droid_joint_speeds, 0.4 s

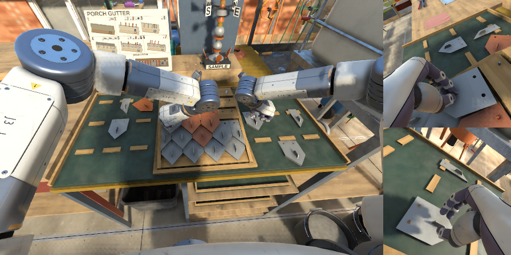R joints 103 38 -128 92 -111 88 -31, 591 -342 62, 15 -5 -99, 1 -100 5, 20, tips 15 29 124, 24 64 125, 6 64 125, -10 40 66, -21 39 59. L joints 103 -1 -118 86 -95 104 -2, 550 42 112, 32 8 -94, 2 -100 -8, 0, tips 15 -40 124, 23 -52 126, 7 -53 125, -10 -43 56, -22 -42 51. Torso joints 730. Base. Camera 127 -6 558, 65 -5 -76, -8 -100 0

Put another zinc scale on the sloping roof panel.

[-0.15, 0.01, 0.13, -0.06, -0.09, 0.08, -0.01, 0.79, 0.000, 0.000, 0.000, 0.000, 0.000, 0.000, 0.000, 0.000, 0.000, 0.000, 0.000, 0.000, 0.000, 0.000, 0.000, -0.06, -0.02, 0.04, -0.19, 0.15, 0.08, 0.04, 1.00, 0.000, 0.000, 0.000, 0.000, 0.000, 0.000, 0.000, 0.000, 0.000, 0.000, 0.000, 0.000, 0.000, 0.000, 0.000, -0.002, 0.000, 0.000, 0.000]
